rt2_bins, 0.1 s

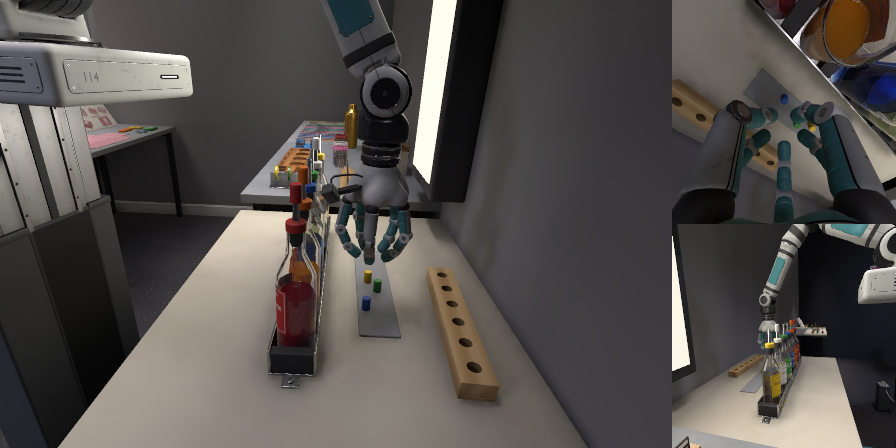R 589 18 128, 0 0 -100, 4 100 0, 36, tips 0 -26 146, 25 -8 146, 15 21 146, -15 21 147, -24 -8 147. Base. Camera 625 -525 401, -17 91 -39, 98 20 4

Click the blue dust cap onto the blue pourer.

0 128 128 114 128 128 128 198 128 128 128 128 128 128 128 128 128 128 128 128 128 128 128 128 128 128
